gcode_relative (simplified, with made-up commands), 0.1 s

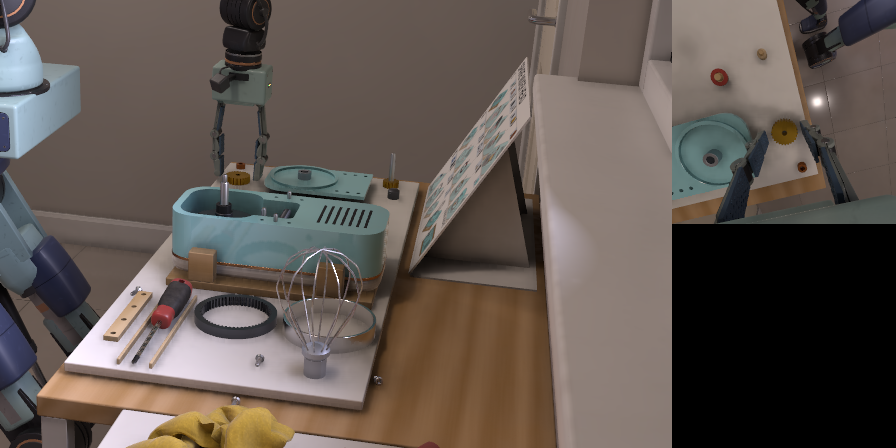R 340 300 767, -1 0 -100, -100 4 1, 57. Base. Camera 687 -1519 1366, -8 93 -35, 99 11 6

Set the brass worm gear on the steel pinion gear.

G91 G1 X-0.1 Y0.0 Z-0.4 A0.0 B0.0 C0.0 S35.5
